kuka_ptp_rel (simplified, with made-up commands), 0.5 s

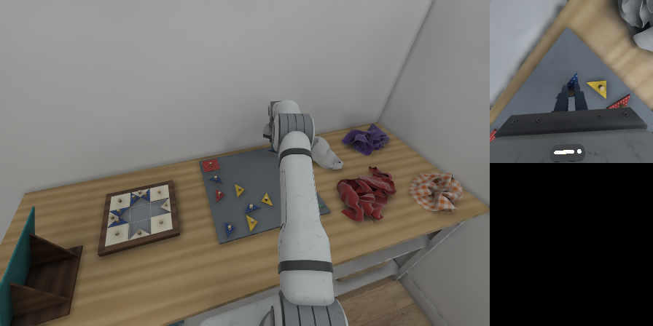R joints 19 67 51 -4 55 26, 773 -260 875, 11 -10 -99, -68 -73 0, 11. Torso joints 541. Base. Camera 3 126 1577, 70 -21 -68, -29 -96 0

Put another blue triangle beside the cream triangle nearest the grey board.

PTP_REL {A1 -8.44, A2 -8.94, A3 18.24, A4 -2.10, A5 -8.29, A6 10.86}
GRIP(0.0)
